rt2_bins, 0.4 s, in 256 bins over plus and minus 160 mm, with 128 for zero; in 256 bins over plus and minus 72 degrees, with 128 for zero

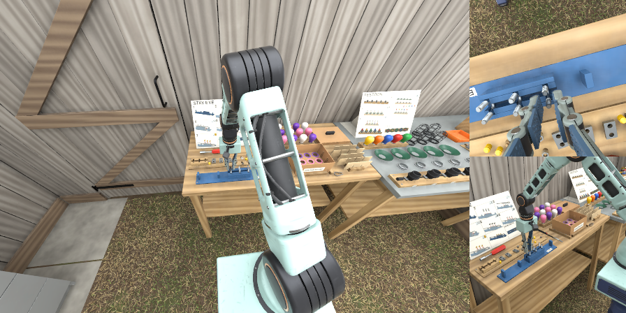R 531 86 90, 1 0 -100, 2 100 0, 18. Base. Camera 0 126 725, 68 -8 -73, -12 -99 0

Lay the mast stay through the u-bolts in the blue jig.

0 139 94 149 128 128 128 222 128 128 128
